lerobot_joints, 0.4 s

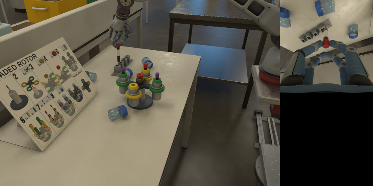R joints -11 52 54 -17 58 -41, 1090 97 189, 32 -19 -93, 51 86 0, 14, tips 19 -16 146, 18 14 146, -18 6 147, -18 -5 147. Torso joints 385. Base. Camera 615 1180 601, 26 -81 -52, -95 -30 0
{"j1.pos": -11.4, "j2.pos": 52.4, "j3.pos": 54.3, "j4.pos": -17.4, "j5.pos": 57.7, "j6.pos": -40.9, "grip.pos": 11, "thumb_x.pos": 18.7, "thumb_y.pos": -15.7, "thumb_z.pos": 145.8, "index_x.pos": 18.4, "index_y.pos": 14.4, "index_z.pos": 146.2, "middle_x.pos": -18.4, "middle_y.pos": 5.9, "middle_z.pos": 146.7, "ring_x.pos": -18.4, "ring_y.pos": -5.1, "ring_z.pos": 146.8, "t1.pos": 384.9, "forward.pos": 0.0, "left.pos": 0.0, "turn_left.pos": 0.0}

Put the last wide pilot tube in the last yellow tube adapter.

{"j1.pos": -18.6, "j2.pos": 45.0, "j3.pos": 63.1, "j4.pos": -19.5, "j5.pos": 58.7, "j6.pos": -32.7, "grip.pos": 0, "thumb_x.pos": 18.7, "thumb_y.pos": -7.8, "thumb_z.pos": 142.6, "index_x.pos": 18.4, "index_y.pos": 1.6, "index_z.pos": 141.0, "middle_x.pos": -18.4, "middle_y.pos": -9.0, "middle_z.pos": 139.6, "ring_x.pos": -18.4, "ring_y.pos": 10.2, "ring_z.pos": 139.2, "t1.pos": 384.9, "forward.pos": 0.1, "left.pos": 0.2, "turn_left.pos": 0.0}
